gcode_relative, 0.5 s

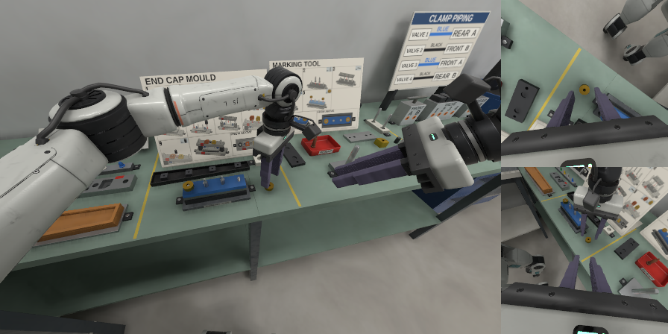R 409 -188 158, 29 60 -74, 90 -44 0, 25. L 495 -45 55, 0 0 -100, -84 54 0, 50. Base. Head 2 44. Camera 152 3 428, 72 3 -70, 4 -100 0

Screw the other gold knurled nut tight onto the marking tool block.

T2 G91 G1 X0.3 Y0.4 Z-36.4
